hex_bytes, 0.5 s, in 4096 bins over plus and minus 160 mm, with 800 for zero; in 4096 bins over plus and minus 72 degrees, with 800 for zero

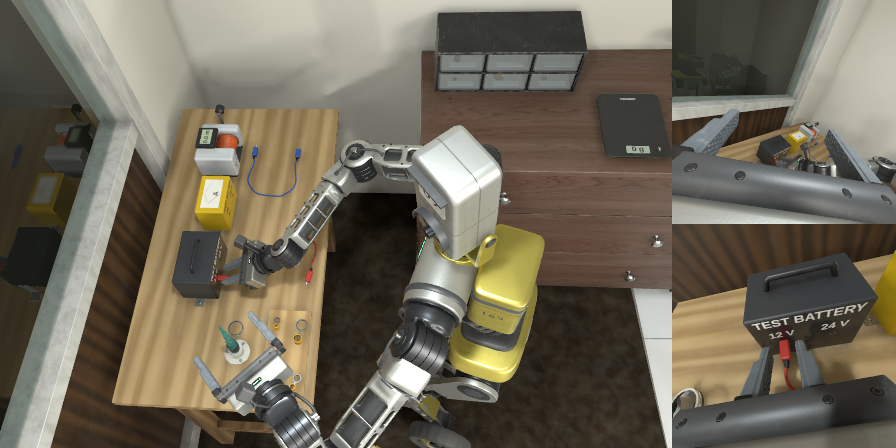R -394 1432 673, -82 58 3, 3 0 100, 30. L -280 1050 363, -63 7 77, 77 -10 63, 110. Base. Camera 1503, -7 87 49, 100 8 0

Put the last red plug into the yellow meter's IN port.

66A8963FFAB579D5F8BAB800800800800800800000800800800
